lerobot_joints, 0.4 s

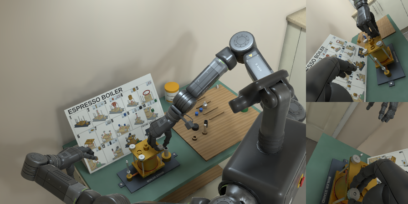R joints 111 42 -126 116 69 -28 36, 442 -86 155, 2 3 -100, 63 78 3, 16, tips 14 31 124, 24 62 125, 6 63 125, -10 42 56, -22 42 51. L joints 78 22 -44 30 102 -99 -88, 597 195 209, -4 -28 -96, 10 95 -28, 96, tips 15 12 123, 21 -106 124, 4 -106 125, -13 -107 122, -28 -104 102. Torso joints 293. Base. Camera -147 727 1281, 45 -60 -66, -83 -56 -6
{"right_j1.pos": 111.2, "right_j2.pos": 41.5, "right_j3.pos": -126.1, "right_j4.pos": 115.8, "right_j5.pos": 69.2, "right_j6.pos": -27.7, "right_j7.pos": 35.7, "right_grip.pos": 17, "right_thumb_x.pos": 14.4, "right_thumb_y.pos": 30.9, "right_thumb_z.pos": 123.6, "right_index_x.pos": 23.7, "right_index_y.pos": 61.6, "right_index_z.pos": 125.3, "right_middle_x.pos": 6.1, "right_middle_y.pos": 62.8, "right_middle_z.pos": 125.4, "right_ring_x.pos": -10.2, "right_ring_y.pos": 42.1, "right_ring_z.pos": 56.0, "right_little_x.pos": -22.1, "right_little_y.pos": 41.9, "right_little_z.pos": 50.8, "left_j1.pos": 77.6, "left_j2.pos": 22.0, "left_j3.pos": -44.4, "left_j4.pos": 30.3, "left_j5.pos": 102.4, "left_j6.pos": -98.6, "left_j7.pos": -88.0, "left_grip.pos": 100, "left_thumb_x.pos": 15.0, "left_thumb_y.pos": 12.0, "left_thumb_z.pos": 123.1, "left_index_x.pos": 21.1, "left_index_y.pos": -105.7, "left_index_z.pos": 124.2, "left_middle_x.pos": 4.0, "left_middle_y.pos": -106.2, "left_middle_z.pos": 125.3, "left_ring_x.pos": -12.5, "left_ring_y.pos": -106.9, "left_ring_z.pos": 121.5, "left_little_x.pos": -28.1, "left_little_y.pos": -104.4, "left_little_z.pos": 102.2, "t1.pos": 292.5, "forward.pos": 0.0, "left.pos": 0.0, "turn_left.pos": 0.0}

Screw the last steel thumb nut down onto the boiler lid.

{"right_j1.pos": 101.9, "right_j2.pos": 40.7, "right_j3.pos": -113.7, "right_j4.pos": 123.0, "right_j5.pos": 46.3, "right_j6.pos": -56.5, "right_j7.pos": 77.9, "right_grip.pos": 1, "right_thumb_x.pos": 16.7, "right_thumb_y.pos": 46.1, "right_thumb_z.pos": 118.8, "right_index_x.pos": 22.1, "right_index_y.pos": 53.5, "right_index_z.pos": 122.6, "right_middle_x.pos": 5.4, "right_middle_y.pos": 54.5, "right_middle_z.pos": 121.5, "right_ring_x.pos": -10.6, "right_ring_y.pos": 42.4, "right_ring_z.pos": 55.7, "right_little_x.pos": -21.8, "right_little_y.pos": 41.8, "right_little_z.pos": 50.5, "left_j1.pos": 77.7, "left_j2.pos": 22.2, "left_j3.pos": -44.4, "left_j4.pos": 30.9, "left_j5.pos": 102.5, "left_j6.pos": -98.7, "left_j7.pos": -87.5, "left_grip.pos": 100, "left_thumb_x.pos": 15.0, "left_thumb_y.pos": 12.0, "left_thumb_z.pos": 123.1, "left_index_x.pos": 21.1, "left_index_y.pos": -105.7, "left_index_z.pos": 124.2, "left_middle_x.pos": 4.0, "left_middle_y.pos": -106.2, "left_middle_z.pos": 125.3, "left_ring_x.pos": -12.5, "left_ring_y.pos": -106.9, "left_ring_z.pos": 121.5, "left_little_x.pos": -28.1, "left_little_y.pos": -104.4, "left_little_z.pos": 102.2, "t1.pos": 290.6, "forward.pos": 0.0, "left.pos": 0.0, "turn_left.pos": 0.0}
